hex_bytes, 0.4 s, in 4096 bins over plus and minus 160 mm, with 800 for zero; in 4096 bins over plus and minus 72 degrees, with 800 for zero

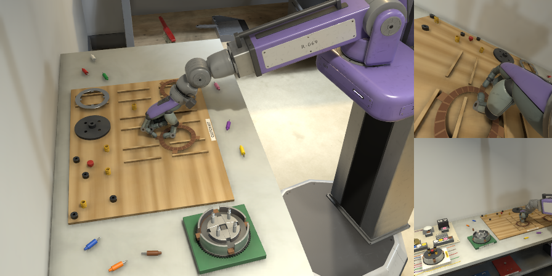R -136 981 1092, 0 97 -22, -100 0 3, 1, tips 19 31 105, 19 62 105, 7 33 71, -8 29 65, -17 31 57. Base. Camera 1847, 0 67 74, 100 0 0

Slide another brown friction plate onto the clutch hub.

85480D6EE800800800FFF800800800800800800800800800800800800800800800800800800
